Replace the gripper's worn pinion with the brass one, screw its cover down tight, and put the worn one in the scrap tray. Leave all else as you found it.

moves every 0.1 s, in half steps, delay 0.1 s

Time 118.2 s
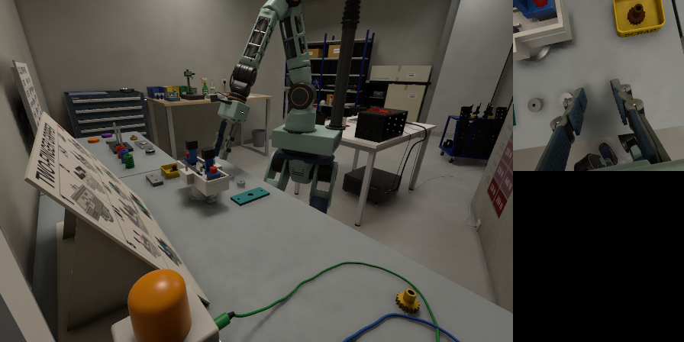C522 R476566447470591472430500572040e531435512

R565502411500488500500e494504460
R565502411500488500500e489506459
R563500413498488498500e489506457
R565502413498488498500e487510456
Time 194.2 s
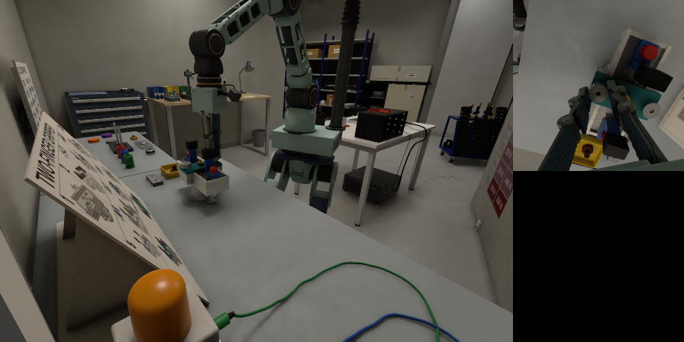C522 R474554413500600500453500412026e525447475

R502500500500608500500e513500490
R502500500500610500500
R502500500500610500500
R500500500500612500500
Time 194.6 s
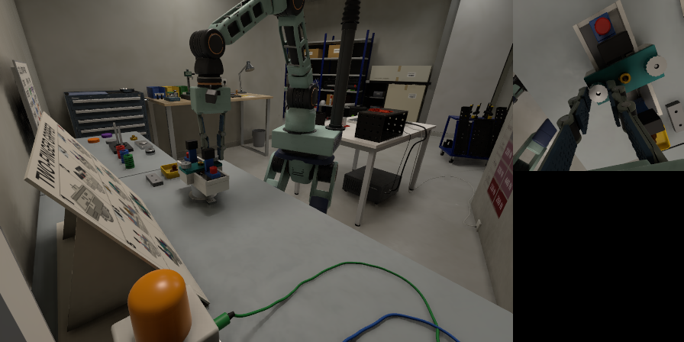C522 R474555414500600500407500464026e527447473

R500500498500602500500
R500500498500562500500
R500500498500524500500
hold
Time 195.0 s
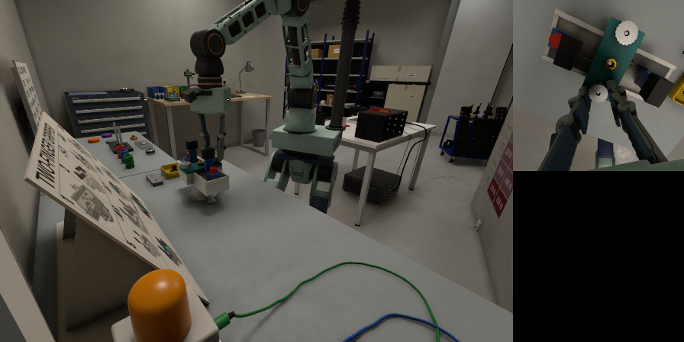C522 R475555414500600500403500523026e531447470

hold
R500500498500498500515
R500500498500498500508
hold
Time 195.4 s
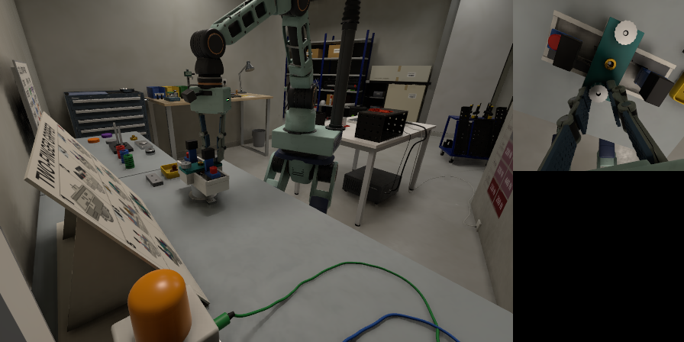C522 R474554413500600500403500523035e531447470

hold
R500500502500492500500
R500500502500454500500
R500500500500414500500
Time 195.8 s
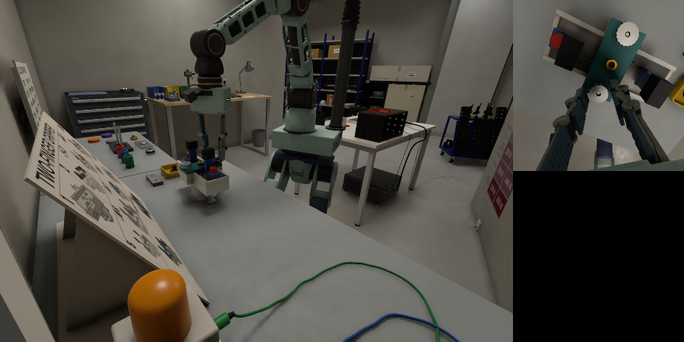C522 R475555413500600500400500509034e530447471

R498500500500394500500
R500500500500390500500
R500498500500390500500
R500498500500390500500
